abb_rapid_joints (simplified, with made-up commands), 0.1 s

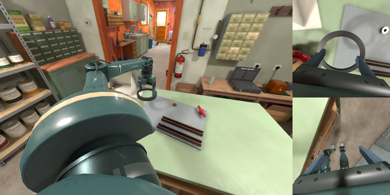R joints 131 42 -125 120 -66 72 -115, 379 -171 1079, 0 0 -100, 0 -100 0, 110. L joints 63 88 -66 72 -90 86 15, 364 641 986, 1 0 -100, 52 -85 1, 95. Torso joints 444. Base. Head 63 35. Camera 70 78 1388, 37 72 -58, 89 -46 0
T_ROB_R: MoveAbsJ [131.3,41.9,-124.9,119.7,-65.6,72.4,-115.5], v10, fine, tool0;
T_ROB_R: g_MoveTo 110.0;
T_ROB_L: MoveAbsJ [62.6,87.8,-65.9,71.9,-89.7,86.2,15.4], v10, fine, tool0;
T_ROB_L: g_MoveTo 95.2;
Set_torso [443.9];
Set_base [0.0,0.0,0.0];
Set_head [62.7,35.4];

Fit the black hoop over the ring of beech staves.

T_ROB_R: MoveAbsJ [131.3,42.0,-124.9,119.7,-65.7,72.4,-115.5], v10, fine, tool0;
T_ROB_L: MoveAbsJ [62.3,95.2,-64.9,75.9,-87.0,88.0,12.0], v400, fine, tool0;
T_ROB_L: g_MoveTo 99.8;
